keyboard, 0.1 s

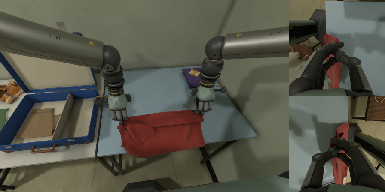R 269 505 344, 3 97 -25, 12 -25 -96, 0, tips 0 2 140, 23 -6 141, 0 12 149, -23 -3 143. L -108 504 298, 2 97 -24, -11 24 96, 0, tips 0 -4 140, 23 8 141, 0 -13 150, -23 7 142. Base. Head -7 49. Camera 1425, 0 75 66, 100 0 0

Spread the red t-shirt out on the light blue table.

R> a1 f2 w8 L> a1 f2 w8
